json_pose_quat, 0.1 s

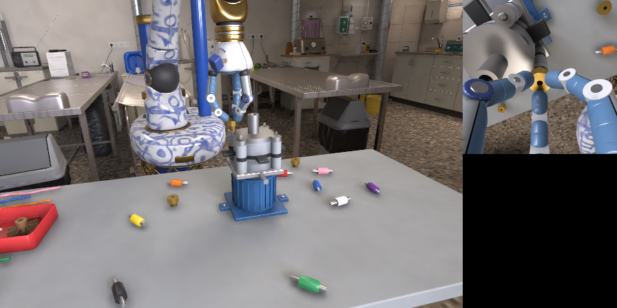R 475 136 1010, 0 0 -100, -87 -50 0, 15, tips 0 -15 146, 13 7 147, -14 8 147. Base. Camera 1085 -8 1160, -91 21 -36, 23 97 -3
{"arm": {"position": [0.475, 0.136, 1.010], "rotation": [0.001, 0.866, -0.501, -0.001], "gripper": 0.015, "thumb": [0.000, -0.015, 0.146], "index": [0.013, 0.007, 0.147], "middle": [-0.014, 0.008, 0.147]}, "base": [0.000, 0.000, 0.000]}

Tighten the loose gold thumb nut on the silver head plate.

{"arm": {"position": [0.475, 0.136, 1.007], "rotation": [0.003, 0.865, -0.502, -0.002], "gripper": 0.016, "thumb": [0.000, -0.015, 0.147], "index": [0.012, 0.010, 0.147], "middle": [-0.013, 0.008, 0.147]}}
